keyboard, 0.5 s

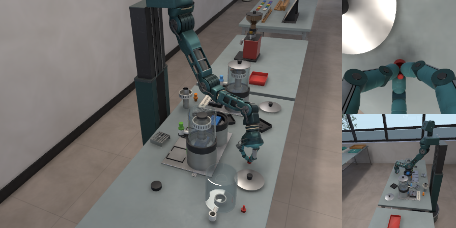R 332 965 1091, 0 100 0, -11 0 99, 3, tips 0 -9 152, 10 6 152, -7 4 152. Base. Camera 1008, -3 54 84, 100 5 0

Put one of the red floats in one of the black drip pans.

> d14 r28 w94 x3
